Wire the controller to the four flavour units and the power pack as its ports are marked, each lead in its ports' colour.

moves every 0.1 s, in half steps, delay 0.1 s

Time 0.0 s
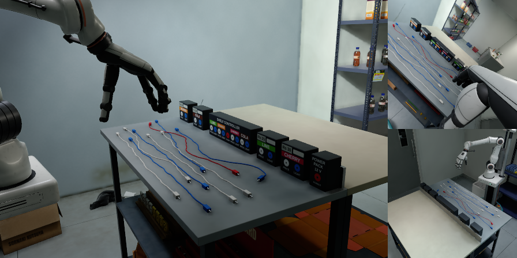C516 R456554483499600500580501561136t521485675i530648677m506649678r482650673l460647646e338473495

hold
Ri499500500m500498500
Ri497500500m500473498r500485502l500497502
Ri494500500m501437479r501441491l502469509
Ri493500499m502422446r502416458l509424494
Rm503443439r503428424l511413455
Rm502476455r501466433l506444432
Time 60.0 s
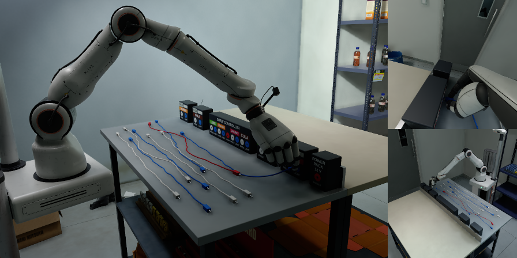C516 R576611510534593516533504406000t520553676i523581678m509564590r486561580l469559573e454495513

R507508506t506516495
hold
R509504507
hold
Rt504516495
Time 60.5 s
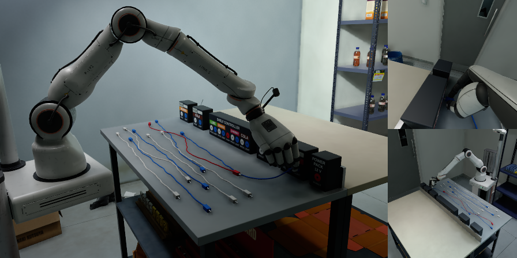C516 R576612510534593516533504406000t519553676i523581678m509564590r486561580l469559573e454496513

hold
hold
R500500504
R489496500
R472492489
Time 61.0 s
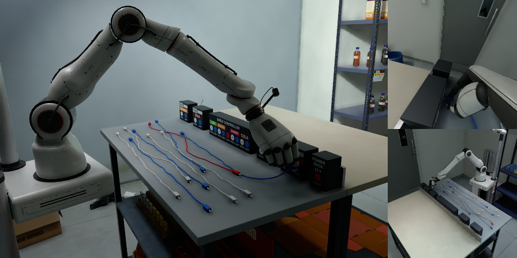C516 R576612510534593516534504406000t520553676i523581678m509564590r486561580l469559573e454495513

R455490476500496500500
R437484464500492500500t501512496i501489496m500500499l500500499
R426488457501488502500t502514496i502487496
R426500455501488502500t502516495i502486495
R435516458500490500500t502518494i503484494l501500500
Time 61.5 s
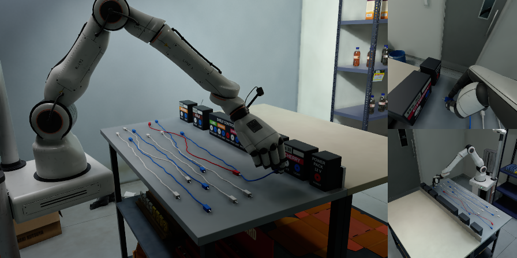C516 R559610501533593519541504409000t520553676i523581678m509564589r486561579l468559572e441484508

R453530473500492500500
R474536486
R489530493
R497518497t502515495i502487495
R497506499t502509497i501492497
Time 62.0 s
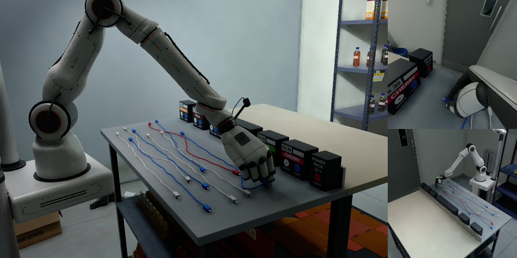C516 R552617497532593520545504411000t520553676i523581678m509564589r486561579l469559572e441484506

Rt501507498i500494498
hold
R498498501
Rt501506498i501495498
Rt500502499i500498499
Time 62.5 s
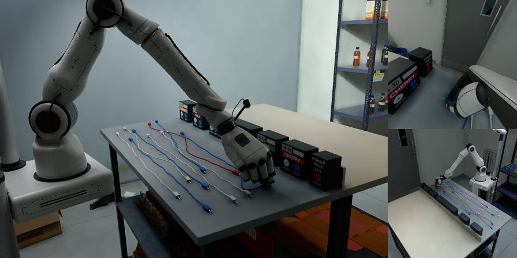C516 R552618497532593520544504410000t520552676i523582678m509564589r486561579l469559572e441484506

Rt500499500i500501500
Rt500499500i500501500
Rt500498500i500502500
Rt500498500i499502500
Rt500498500i499502500
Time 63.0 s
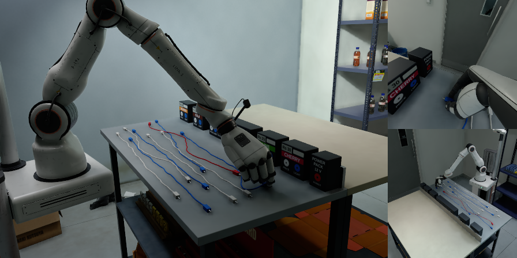C516 R552618497532593520544504410003t520550676i523583677m509564589r486561579l469559572e441484506

hold
Ri500501500
hold
hold
hold
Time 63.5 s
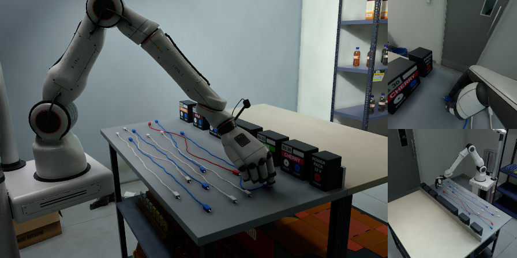C516 R552618497532593520544504410005t520548676i522585678m509564589r486561579l469559572e441484506

R497496499r501500500l499500500
R492488496
R485476495
R482470492t501498500m500500503r500499502l501498503
R484470491m500498510r499499506l501499504
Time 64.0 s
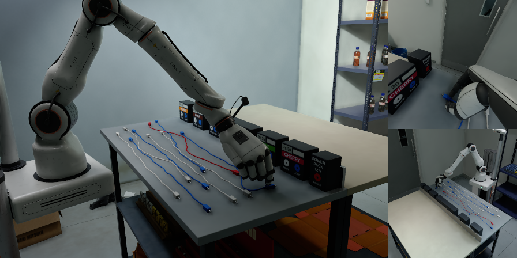C516 R550614496532593520544504410005t520548676i522585678m509564589r487561579l467559572e439483505

R485474493i500501500m500499507r499498505l502497508
R485476493m500499510r500497509l501499504
R490484495m500501505r500499505l502497505
Rm500501505r500501505l501498504
Rm500500503r500500503
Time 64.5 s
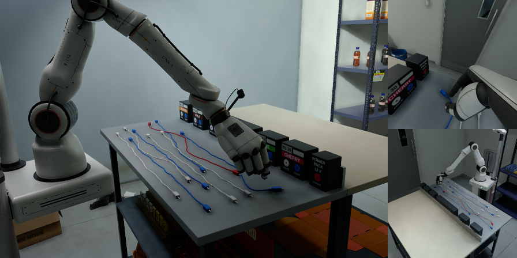C516 R547609495532593520544504410007t521547676i523586678m509563601r486559590l470555581e432479504

Rl501500503
Rm500499502r500499502
Rm500499502r500499502l500501502
Rl500501501
hold
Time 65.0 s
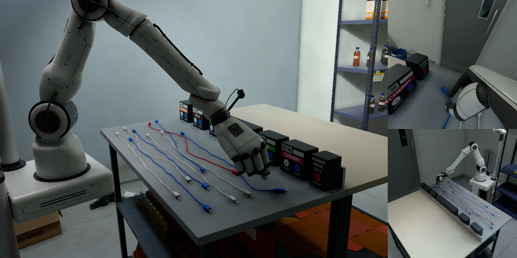C516 R547609495532593520544504410006t521547676i523586678m509562604r486558593l470555584e432479504

hold
hold
R507496497
R515496494500502500500
R512498493500510500500
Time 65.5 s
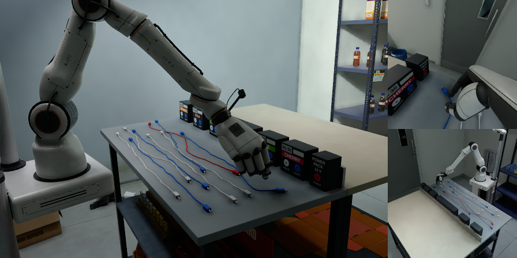C516 R549609494532593520544504410006t521547676i523586678m509562605r486557594l470555584e433480504

R506498498500518500500
R503498501500526500500
R504498500500532500500
R504500500500534500500
R503500503500534500500
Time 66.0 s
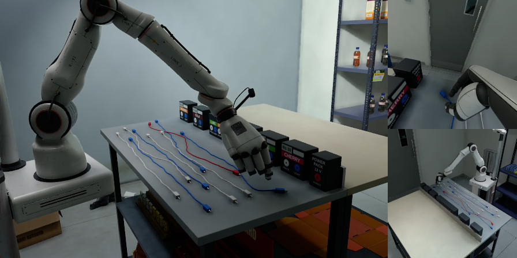C516 R551608493535593513523504403006t521547676i523586678m509562605r486557594l470555584e437482506

R503500501500534500500
R504500500500534500500
R504500500500532500500
R504500500500530500500
R503500501500528500500
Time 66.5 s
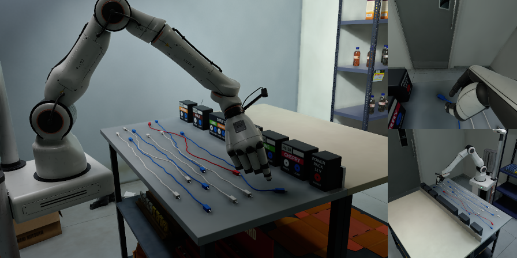C516 R553609493538593500488504401006t521547676i523586678m509562605r486557594l470555584e446488511

R504502499500522500500
R507502497500512500500
R511504494500506500500
R507502495
hold
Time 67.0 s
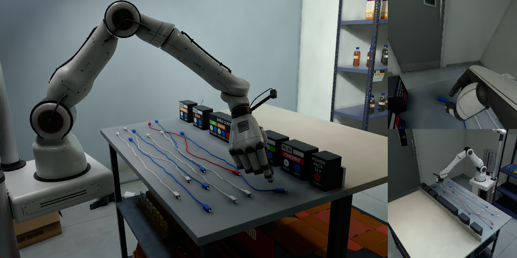C516 R555610492537593495477504403006t521547676i523586678m509562605r486557594l470555584e450492513

hold
hold
R505504496
R514512491
R519520487
R519526487
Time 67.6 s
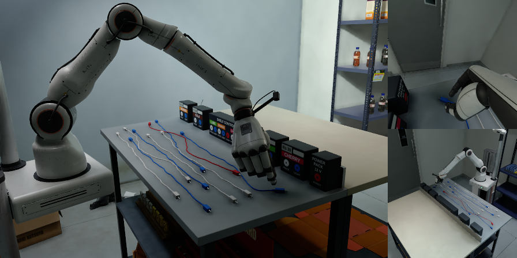C516 R558613490537593495477504403006t521547676i523586678m509562605r486557594l470555584e453494512

R514528491
R509526495
R504520499
R499512498
R497504499
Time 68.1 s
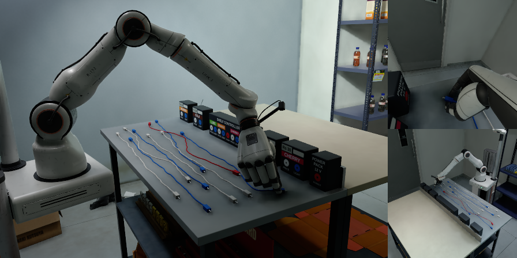C516 R560619489538593495477504403006t521547676i523586677m509562605r486557594l470555584e457498512

Ri499501501
hold
Rt501503500i499500500
Rt501502500i500499500
R496502501t500504500i500497500
R496500501t500504501
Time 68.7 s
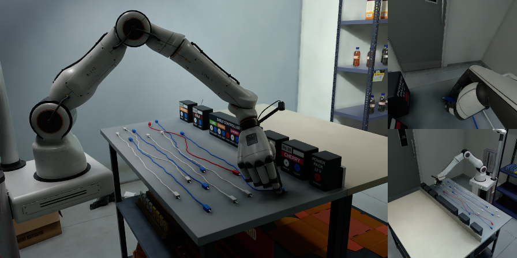C516 R560619489538592495477504403003t521549676i522585678m509562605r486557594l470555584e457498512

Rt500503500i500497500
Rt500504500i500496500
Rt500503499i500496499
Rt500508497i501492497m500500496r500500496l500501497
Rt501512496i502488496l501501496
Ri502489496m500500495r500500496
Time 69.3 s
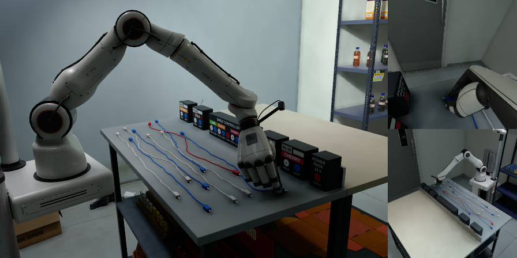C516 R560619489538593495477504403000t521552676i523582678m509562603r486557592l470556583e457498512

R498498501m500500495r500500496l501501496
R498490501r500500496
R498478501t501510497i501492497m500500496r500501496l500501497
R497464503500496500500t501506498i501495499m500500496r500501496l500501497
R498456507500490500500t501505498i501497499m500500496r499501496l500501497
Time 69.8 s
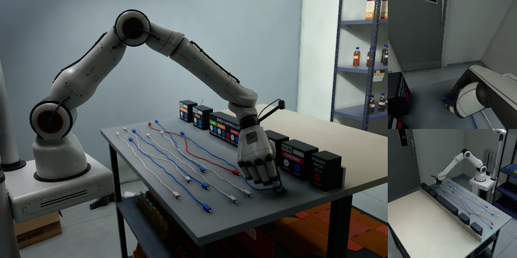C516 R560616489537593495477504403000t521552676i523581677m509562596r486558586l470557577e455496512

R500458513500480500500t501505499m500500496r499501497l500501497
R503462518500472500500i500495499m500501497r499502498
R502468523500468500500
R503474526500466500500t500507498i500493498r500502499
R507484530500466500500t501505498i501494498m500501499r500501499l500500499
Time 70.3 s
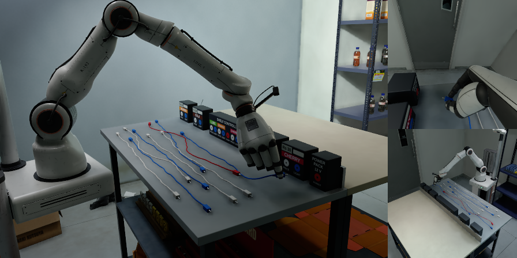C516 R561607494537593504500504400000t522552677i522582678m510563591r486560582l469559574e447489511

R510492533500466500500t501506498i501493498r500501498
R513500534502466499500t501508498i501492498m500500498
R516508532502468499500t501507498i501494498
R518516525501474497500t501508498i501493498l501501499
R518520521501480497500t501509497i501492497
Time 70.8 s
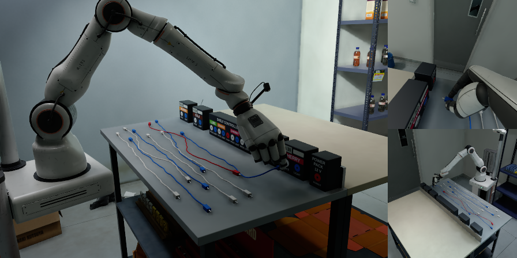C516 R565607504534593515531504405000t521552676i523582678m510563590r486561580l469559573e446488510

R516520513t501511497i501490497
R512516508500498500500t501512496i502489496
R506508504t501510497i501491497m500501499r500501499
Rt501506498i501495498
Rt501504499i501496499m499500501r499500500l500499501
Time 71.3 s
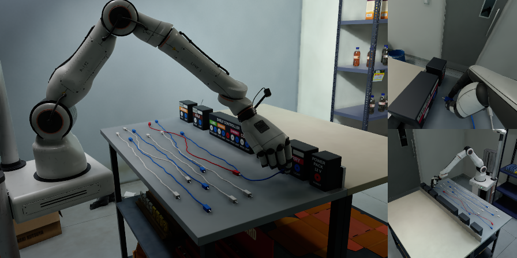C516 R569611507533593518537505407000t521552676i523582678m510564589r486561580l469560572e449490511

Rm499499502r500499502
R500498500m500499503l501499502
R508498505
R516498509
R519498510
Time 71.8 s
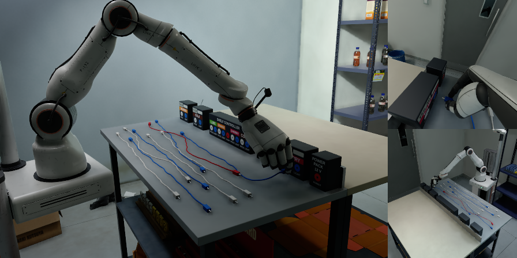C516 R570611508533593518537505407000t522552676i523582678m510563592r486560582l469559574e450491511

R519498510500502500500
R516496509
R510498505
R505498502
R505496502r499500501
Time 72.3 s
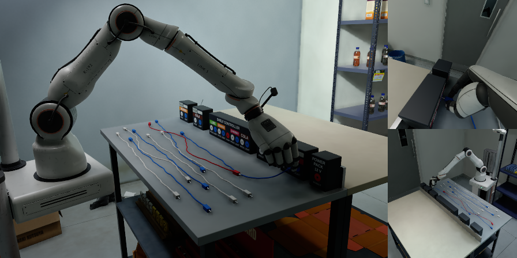C516 R575611510533593517537505407000t522552676i523582678m510563592r486560582l469559574e453494512

R503496503
R503498503m500500501
Rt501506499i500494498r500500499
R501498502t502507498i501492497m500500499l500500499
Rt502508498i501491497m500501498r500501498
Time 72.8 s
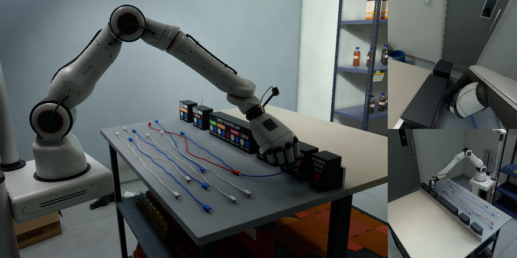C516 R576611510533593517536504407000t521552676i523582678m510563592r485560582l469559574e454495513

Rt503509497i502490497m500501497r500501498l500501499
Rt503511497i502490497r500501498l500501499
Rt503514496i502487496
R501500502t503516495i502483494
Rt504517495
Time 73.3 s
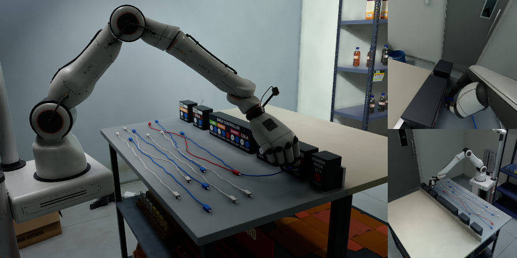C516 R576611510533593517536504407000t521553676i523582678m510564589r486561580l468560573e454495513

R503500503i503482494
R503502503
R504502505
hold
R506502504
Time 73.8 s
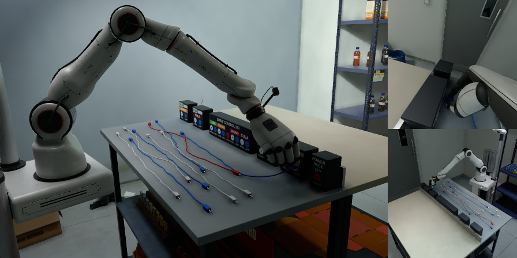C516 R576611510533593517536504407000t520553676i523582678m510564589r486561580l468560573e454495513

hold
hold
hold
R505498507
R505498509
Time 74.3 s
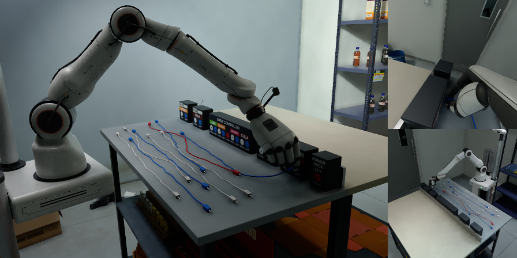C516 R576611510533593517536504407000t520553676i523582678m510564589r486561580l468560573e454495513

hold
R505500507
R505500507501498497500t506516494
hold
hold
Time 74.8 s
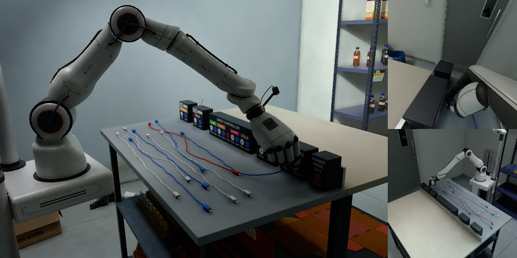C516 R576611511533593517536504407000t520554676i522582678m510564589r486561580l468560573e454495513

hold
R507506506
R507510506
hold
hold
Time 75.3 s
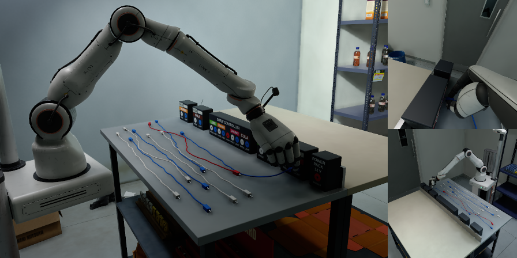C516 R576611510533593517536504407000t520554675i522582678m510564589r486561580l468560573e454495513

hold
R500502504
R489498500t507516495
R472494489
R455490476500498500500
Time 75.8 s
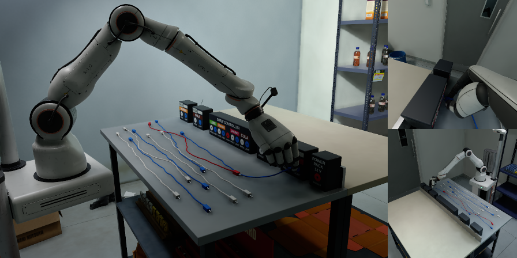C516 R574611510533593518537504407000t524553676i523581678m510564589r486561580l468560573e452493512

R437486464500494500500t502511497i502488496l501500499
R428488456500492500500t501513496i502486495
R428500456501492502500t501515495i502484494l501500500
R434516461501492502500t502517494i503482493
R453530471500494500500
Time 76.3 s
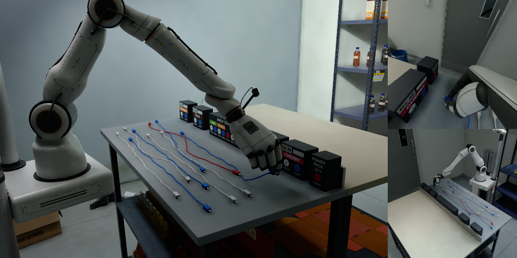C516 R556611499532593520543505410000t523552676i523581678m510564589r486561580l469560572e439483506

R473536485
R489530493499500503500i503483494
R497518499
R498506501500500500500t501516495i503485494
Rt500510498i501490497m499500499r500501499
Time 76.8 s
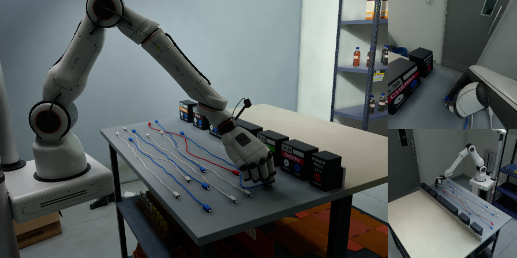C516 R553618497532593521544505411000t524553676i523581678m510564589r486561580l469560572e441484506

Rt500507498i501493497
hold
Rt501506498i501494498
Rt500502500i500498500
Rt500499500i500500501
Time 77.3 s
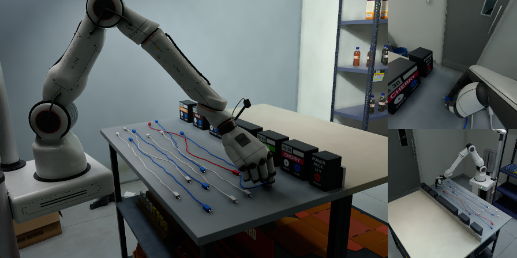C516 R552617497532593521544505411000t523552677i523582677m509564588r486562579l469560572e441484506

Ri500501500
Rt500498500i499502500
Rt500498500i499502499m500500501
Rt500497500i499503500
Rr500499501l500500501
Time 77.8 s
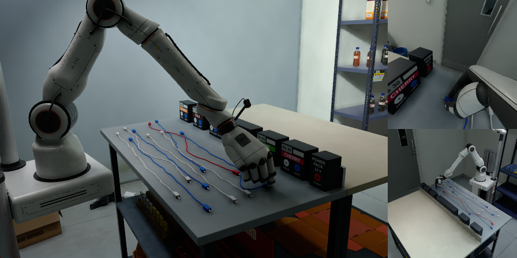C516 R553617497532593521544505411005t523548677i522584678m509564589r486562579l469560572e441484506

Rt500498500i500501500m500500503r500500504l500499502
Rt499499500i500501500m500498510r500497508l501497507
Rm500499507r500498505l501498505
Rm500499510r500497508l501498507
Rm500500508r500498507l501499506
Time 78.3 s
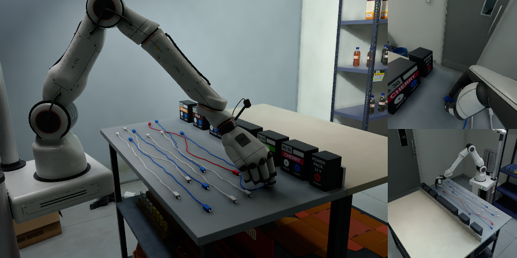C516 R553617497532593521544505411007t522547677i522587678m509562597r486559586l469557578e441484506

hold
R497496499
R492486496m500500502r500500501l500500501
R486476492
R482472492
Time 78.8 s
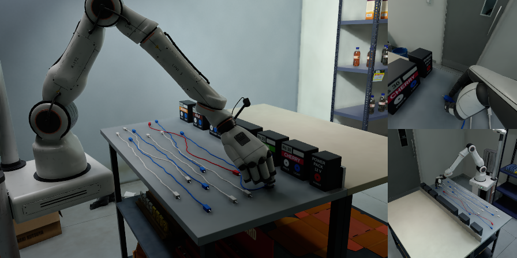C516 R551615497532593521544505411006t522547677i522587678m509562605r486557593l470556584e439483505

R482472492
R485472493
R485474493
R490484495
hold
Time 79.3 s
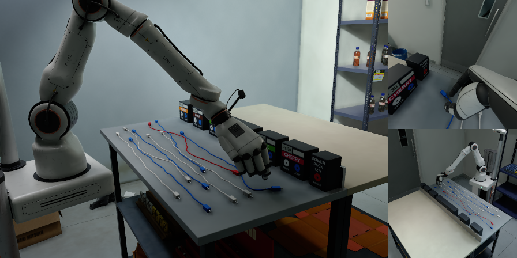C516 R548608495532593521544505411006t522547677i522587678m509562606r486557593l469556584e432479504

hold
hold
hold
hold
hold
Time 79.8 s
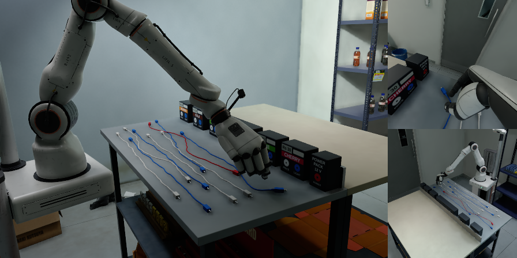C516 R548609495532593521544505411006t522547677i522587678m509562606r486557593l469556584e432479504

hold
hold
R507498497
R513496495500504500500
R512496498500512500500
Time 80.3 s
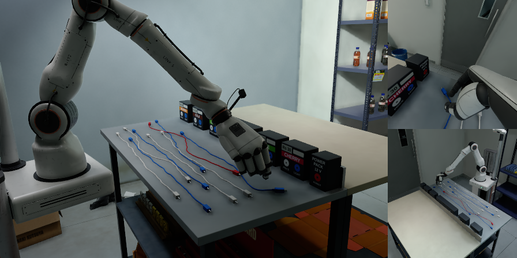C516 R549608494532593520543505410006t522547677i522587678m509562606r486557593l469556584e433480504

R504498500500518500500
R503500501500526500500
R503500501500532500500
R505498502500534500500
R503500503500534500500
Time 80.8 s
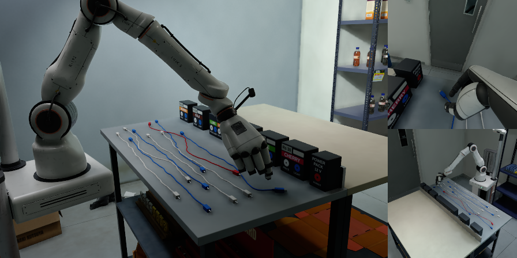C516 R551608494536593512520505402006t522547677i522587678m509562606r486557593l469556584e438483507

R503500501500534500500
R503502501500532500500
R504500500500532500500
R503500501500532500500
R503500501500526500500
